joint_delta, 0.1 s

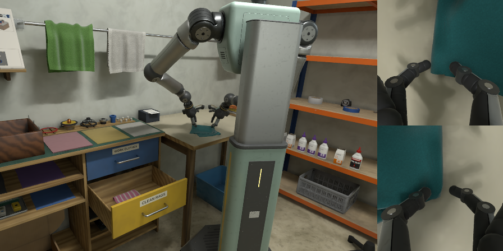R joints 4 -1 -23 84 -6 -54 35, 567 -1 808, 50 28 -82, 87 -16 47, 28, tips 0 -24 145, 23 102 129, 0 22 147, -23 102 129. L joints 40 37 -71 81 -33 -18 88, 582 118 806, 37 -42 -83, -87 15 -47, 29, tips 0 24 145, 23 -102 129, 0 -22 147, -23 -101 131. Torso joints 870. Base. Camera -1039 490 1286, 94 -19 -29, -18 -98 6

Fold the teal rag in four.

R496501498521502483501501t500500500i500500500m500500500r500500500 L499513507523496496507499t500501500m500499500r500497497 B500500500
